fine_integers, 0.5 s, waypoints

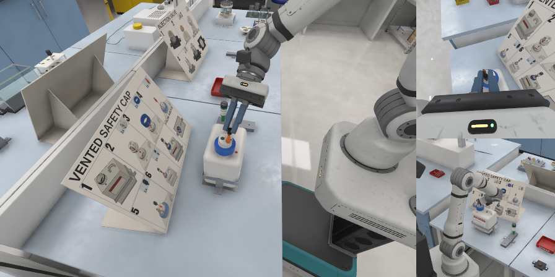R 450 245 233, -1 77 -64, 100 1 -1, 10. Base. Camera 344 571 582, 30 -58 -76, -89 -46 0
45009,24462,23266,-16983,-17018,-7839,1050,0,0,0

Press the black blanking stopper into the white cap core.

44968,24477,22269,-16986,-17015,-7843,0,18,2,-1
